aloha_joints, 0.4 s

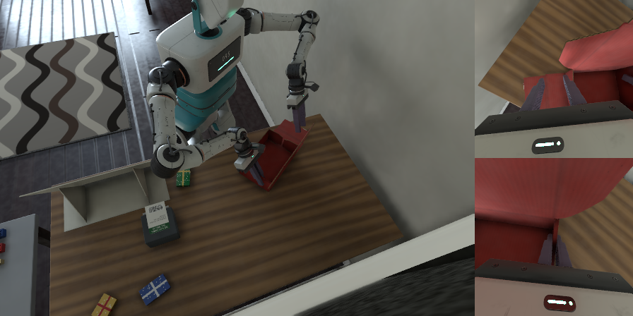R joints 86 48 -114 124 37 -68 94, 478 -186 50, 55 0 -84, -1 -100 0, 9. L joints 86 48 -97 122 59 -66 86, 483 126 116, 44 -19 -88, 3 -97 22, 49. Torso joints 355. Base. Camera 652 -671 1042, -28 44 -85, 81 58 3
[1.497, 0.831, -1.685, 2.123, 1.022, -1.160, 1.493, 0.38, 1.500, 0.832, -1.982, 2.167, 0.639, -1.189, 1.635, 0.07, 0.355, 0.000, 0.000, 0.000]

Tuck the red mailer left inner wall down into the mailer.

[1.542, 0.741, -1.735, 1.779, 1.379, -1.374, 1.091, 0.00, 1.499, 0.831, -1.982, 2.163, 0.640, -1.186, 1.634, 0.05, 0.355, 0.000, 0.000, 0.000]
